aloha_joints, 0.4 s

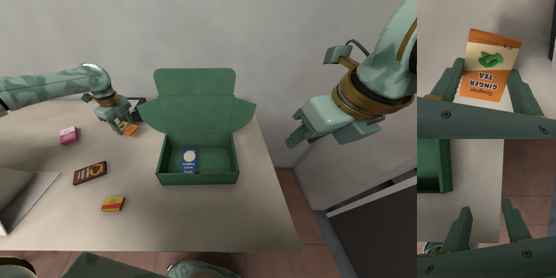R joints 131 44 -91 128 134 -105 92, 437 -139 241, 26 6 -96, 43 -90 6, 40. L joints 112 64 -108 84 122 -94 127, 547 448 63, 1 0 -100, 99 -17 1, 57. Torso joints 215. Base. Head 12 48. Camera 201 16 465, 65 14 -74, 21 -98 0
[1.950, 1.124, -1.892, 1.468, 2.136, -1.635, 2.221, 0.52, 2.278, 0.762, -1.592, 2.234, 2.332, -1.826, 1.601, 0.36, 0.215, 0.000, 0.000, 0.000, 0.209, 0.838]

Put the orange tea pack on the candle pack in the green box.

[2.069, 1.361, -1.835, 1.866, 2.172, -1.768, 2.194, 0.48, 2.277, 0.762, -1.592, 2.234, 2.331, -1.826, 1.601, 0.36, 0.215, 0.000, 0.000, 0.000, 0.209, 0.838]
